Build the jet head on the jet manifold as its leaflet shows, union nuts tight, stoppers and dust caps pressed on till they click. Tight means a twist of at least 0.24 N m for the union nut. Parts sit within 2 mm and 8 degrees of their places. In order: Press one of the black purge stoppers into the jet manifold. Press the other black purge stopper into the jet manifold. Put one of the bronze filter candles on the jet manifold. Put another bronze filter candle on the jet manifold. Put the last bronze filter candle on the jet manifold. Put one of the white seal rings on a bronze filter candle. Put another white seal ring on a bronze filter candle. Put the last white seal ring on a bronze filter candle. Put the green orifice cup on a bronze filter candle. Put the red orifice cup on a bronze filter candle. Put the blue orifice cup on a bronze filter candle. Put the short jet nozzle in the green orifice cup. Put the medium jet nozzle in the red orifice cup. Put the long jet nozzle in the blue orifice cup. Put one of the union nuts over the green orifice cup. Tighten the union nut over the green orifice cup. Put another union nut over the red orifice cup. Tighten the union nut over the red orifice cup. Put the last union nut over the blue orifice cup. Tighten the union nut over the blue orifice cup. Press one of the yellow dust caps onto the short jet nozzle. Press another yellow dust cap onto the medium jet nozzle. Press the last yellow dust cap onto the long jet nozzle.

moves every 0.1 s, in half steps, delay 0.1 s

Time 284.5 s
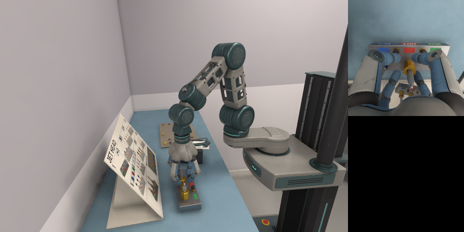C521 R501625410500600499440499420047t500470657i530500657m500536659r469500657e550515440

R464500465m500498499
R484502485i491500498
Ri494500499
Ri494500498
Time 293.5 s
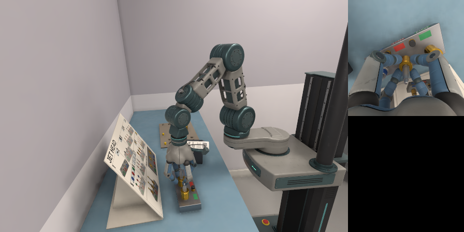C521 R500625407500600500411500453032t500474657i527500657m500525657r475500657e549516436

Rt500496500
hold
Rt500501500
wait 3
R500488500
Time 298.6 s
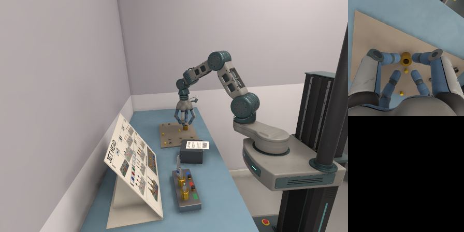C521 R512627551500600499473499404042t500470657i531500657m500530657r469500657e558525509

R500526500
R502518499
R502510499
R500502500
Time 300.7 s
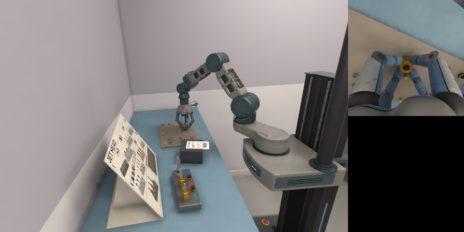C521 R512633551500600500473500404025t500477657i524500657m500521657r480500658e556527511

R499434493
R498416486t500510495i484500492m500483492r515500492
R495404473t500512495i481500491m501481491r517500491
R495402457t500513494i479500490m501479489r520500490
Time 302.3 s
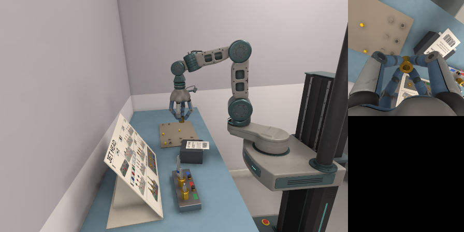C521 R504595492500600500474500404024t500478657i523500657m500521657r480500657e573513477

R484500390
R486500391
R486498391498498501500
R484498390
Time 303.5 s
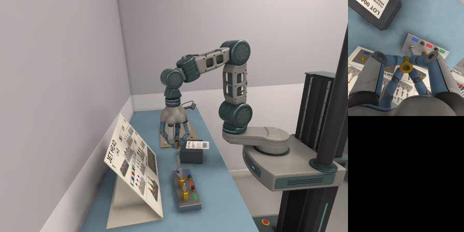C521 R496596428499600500474500403024t500478657i523500657m500521657r480500657e561513455

R496510477m502478488
R498504489m502478488r521499489
R500502497m502478488r521499489
Rm502478488r521499489
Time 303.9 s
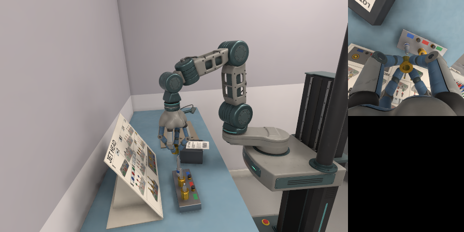C521 R495598422499600500474500403024t500478657i523500657m500521657r480500657e558513453

R500500500m502478488r521499489
Rm502478488r521499489
Ri479499489m502478488r521499489
Ri479499489m502478488r521499489
Ri478499489m502478488r521499489
Ri478499489m502478488r521499489
R501502502i478499489m502478488r521499489
R510512505i479499489m502478488r521499489
R518524508i479499489m502478488r521499489
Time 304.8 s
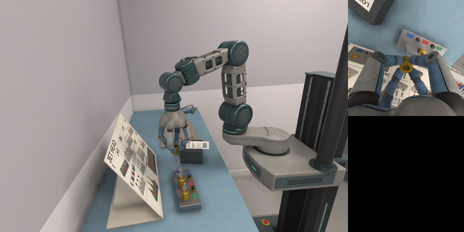C521 R495598422499600500474500403024t500478657i523500657m500521657r480500657e558513453

R515532505i479499489m502478488r521499489
R507534502i479499489m502478488r521499489
R500534500i479499489m502478488r521499489
R500534500i478499489m502478488r521499489
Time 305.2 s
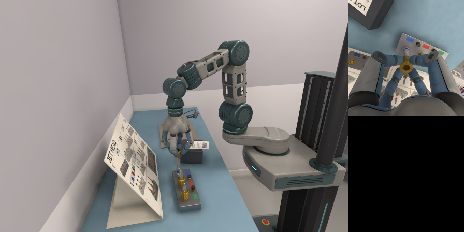C521 R498605423499600500474500403024t500478657i523500657m500521657r480500657e559513453

R500526500i478499489m502478488r521499489
R500518500i479499489m502478488r521499489
R500512500i479499489m502478488r521499489
R500510500i479499489m502478488r521499489
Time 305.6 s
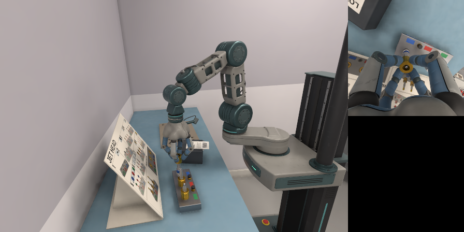C521 R498611423499600500474500403024t500478657i523500657m500521657r480500657e556514452

R500510500i478499489m502478488r521499489
R500510500i478499489m502478488r521499489
Ri478499489m502478488r521499489
Ri478499489m502478488r521499489
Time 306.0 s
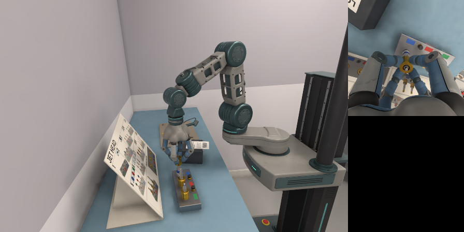C521 R498613423499600500474500403024t500478657i523500657m500521657r480500657e555514452

Ri478499489m502478488r521499489
Rt500513494i478499489m502478488r521499489
Ri478499489m502478488r521499489
R500508500i478499489m502478488r521499489
R500520500i478499489m502478488r521499489
R500526500i478499489m502478488r521499489
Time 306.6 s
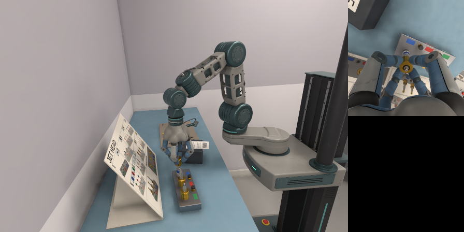C521 R497614423499600500474499403024t500478657i523500657m500521657r480500657e555514451

R500524500i478499489m502478488r521499489
R500520500i478499489m502478488r521499489
R500516500i478499489m502478488r521499489
R500514500i478499489m502478488r521499489
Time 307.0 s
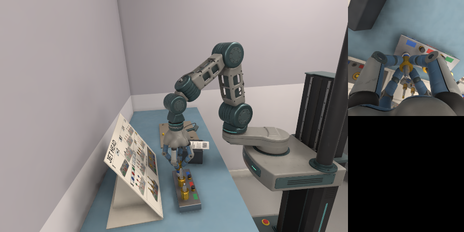C521 R498619423499600500474500403024t500478657i523500657m500521657r480500657e552515450

R501514502i478499489m502478488r521499489
R500516503i478499489m503478488r521499489
R498516501i478499489m503478488r521499489
R498510501i478499489m503478488r521499489
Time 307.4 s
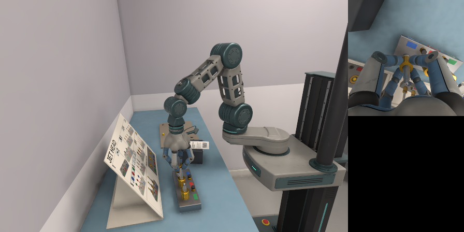C521 R497622424499600500474500403024t500478657i523500657m500521657r480500657e551515449

R500504500i478499489m503478488r521499489
Ri478499489m503478488r521499489
Ri478499489m503478488r521499489
Ri478499489m503478488r521499489
Ri478499489m503478488r521499489
R500502500i478499489m503478488r521499489
R500506500i478499489m503478488r521499489
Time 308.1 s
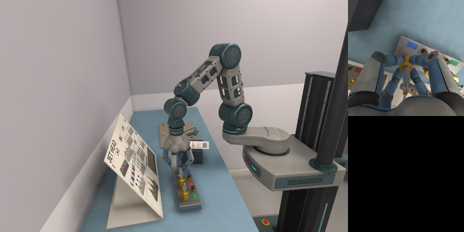C521 R497624424499600500474500403024t500478657i523500657m500521657r480500657e550515449

R500506500i478499489m503478488r521499489
R498504501500502500500i478499488m503478488r520499489
R498506501500514500500i478499488m503478488r521499488
R498506501500528500500i478499488m503478488r521499488
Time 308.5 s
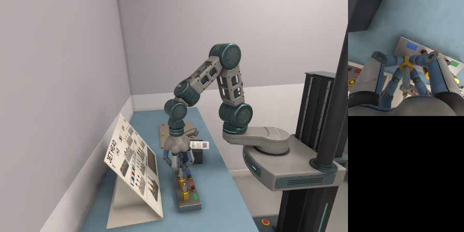C521 R498625424499600500474500403024t500478657i523500657m500521657r480500657e549515449

R498504501500536500500i478499489m503478489r521499489
R498504501500538500500i478499489m503478488r521499489
R498504501500538500500i478499489m503478488r521499489
R498504501500534500500i478499489m503478488r521499489
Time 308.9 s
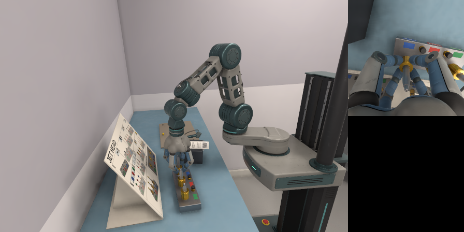C521 R498625424499600500453499412024t500478657i523500657m500521657r480500657e550515448

R497504500500522500500i478499489m503478489r521499489e494502502
Ri478499488m503478488r521499488
Ri478499489m503479489r521498489
Ri478498489m503479489r520498489
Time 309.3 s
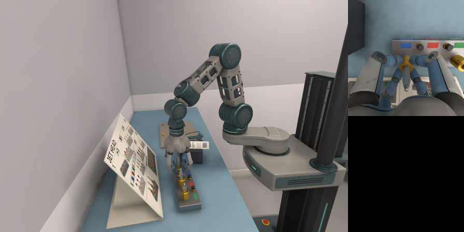C521 R498625424499600500439499421024t500478657i523500657m500521657r480500657e549515448

Ri478498489m503479489r520498489
Rt500507497i489499495m502489495r511499495
Rt500499500i500500499m500499500r501500500
Rt500498500i502500500m500502500r498500500
R498506501t500496500i504500500m500504500r496500500
R498504501t500494500i506500500m500509500r491500500
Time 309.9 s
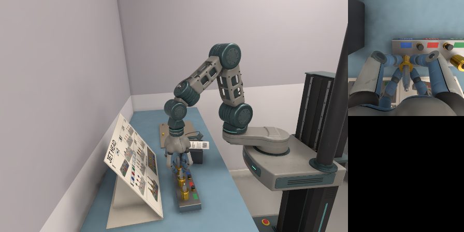C521 R498625424499600500439499421027t500476657i525500657m500522657r479500657e549515448

Rt500493500i507500500m500509500r491500500
Rt500496500i503500500m500506500r494500500
Rt500499500
hold
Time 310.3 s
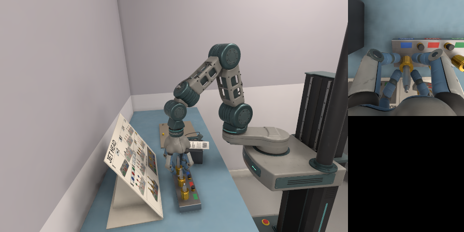C521 R497625424499600500439499421042t500469657i531500657m500530657r470500657e549515448

hold
R506500476
R511502461
R526502491502500499500
R533500535m500499500r502500500
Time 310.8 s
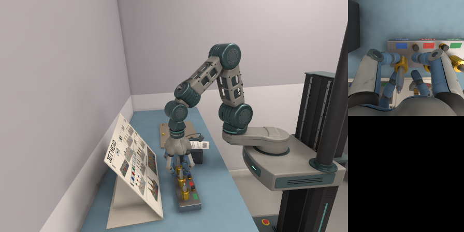C521 R498625420499600500439499421043t500468657i530500657m500531657r469500657e549515446

R508500559t500503499i495500499m500494498r510500497
R468500546t500506498i491500497m500489496r516500495
R444502508t500500501i501500501m500496499r501500500
R454502471t500498501m500495499r496500501
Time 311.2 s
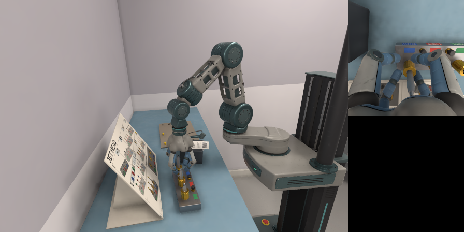C521 R499625427499600500440499420043t500472656i527500656m500534658r474500656e550515450

R487500448r493500502
R531502453i493500498m500502500
R556500492i497500499m500502500
R547498531498500501500t500506498
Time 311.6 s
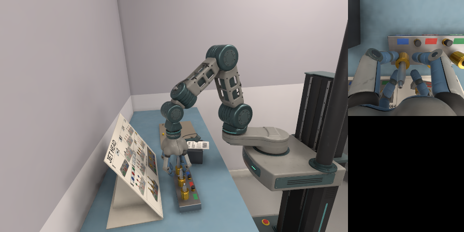C521 R497626420500600501439501421046t500464659i532500658m500529657r470500657e547516446

R508500556
R467500547t500501500r507500498
R444502508m500496499r503500499
R454502468t500499501m500493499r501500500
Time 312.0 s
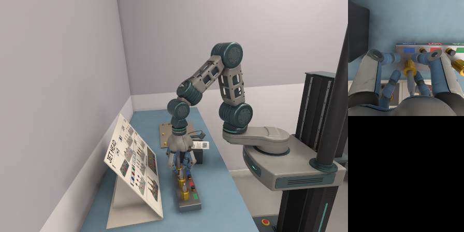C521 R499625427499600500439499420047t500470657i530500657m500536658r469500657e550515450

R490498445m500498500
R532500454i492500498
R555500490t500504498i497500499
R547500531t500507498i499500500
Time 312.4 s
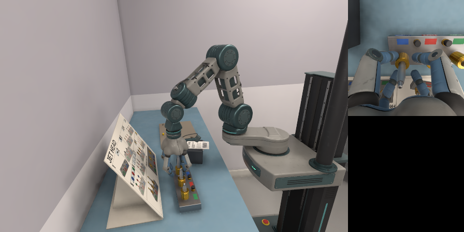C521 R497626420500600500439500421047t500464659i531500657m500530658r470500657e548516446

R508502556t500502499
R468500549i501500500r507500498
R444500508r503500499
R454502468m500493498r501500500
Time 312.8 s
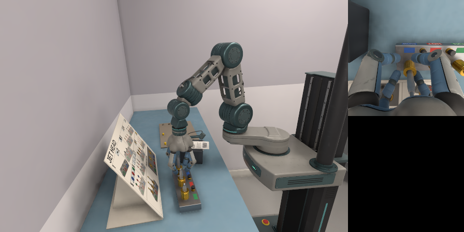C521 R499625427499600500439499420047t500470657i530500657m500536659r469500658e550515450

R490498445i495500499m500498499
R532500454i492500498
R555500490i497500500
R546500529t500506499
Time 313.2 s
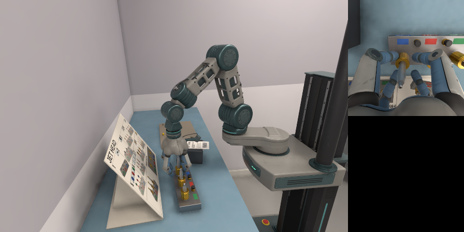C521 R497626421500600500439500421047t500465658i531500657m500530657r470500658e548516446

R508502556t500502500
R468500549r507500498
R445500510r502500499
R453502467m500493499
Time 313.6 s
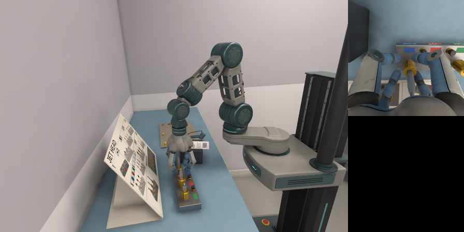C521 R499625427499600500439499421047t500470657i530500658m500536659r469500658e550515450

R490498445m500498500
R533500453i492500497
R556498489i497500499
R546500529t500506498
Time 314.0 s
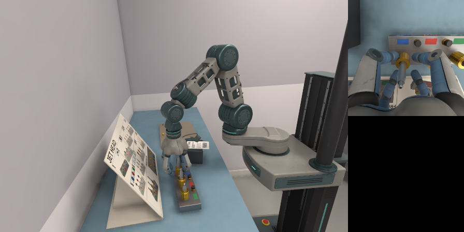C521 R497626421500600500439500421046t500465659i531500658m500530658r470500657e548516446

R507502554t500502499
R468500549t500500499i501500500r507500498
R445500510t500499500
R454502468m500494498r501500500
